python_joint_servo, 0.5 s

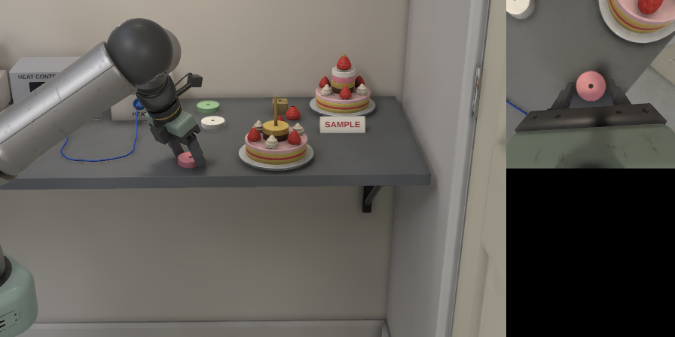R joints 43 55 72 114 92 -53 73, 591 65 16, 41 -1 -91, -2 -100 0, 64. Torso joints 411. Camera -398 -1152 733, 63 65 -43, 72 -70 -1
arm.servo_j([0.757, 0.964, 1.264, 1.986, 1.606, -0.925, 1.275])
arm.gripper.move(0.064)
torso.move(0.411)

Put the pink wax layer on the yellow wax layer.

arm.gripper.move(0.057)
